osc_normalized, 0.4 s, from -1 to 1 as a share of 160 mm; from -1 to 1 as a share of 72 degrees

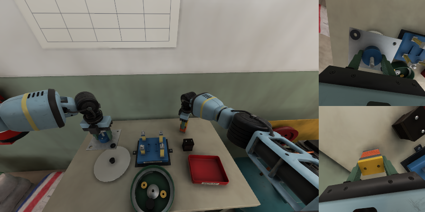R 622 -196 83, -1 -1 -100, -87 49 0, 56. L 461 256 182, 1 0 -100, 1 -100 0, 52. Base. Camera 120 -3 623, 80 -4 -60, -4 -100 0

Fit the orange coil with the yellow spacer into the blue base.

[-0.015, 0.019, 0.029, 0.000, 0.000, -0.014, 0.17, 0.000, 0.000, 0.000, 0.000, 0.000, 0.000, 0.24, 0.000, 0.000, 0.000]
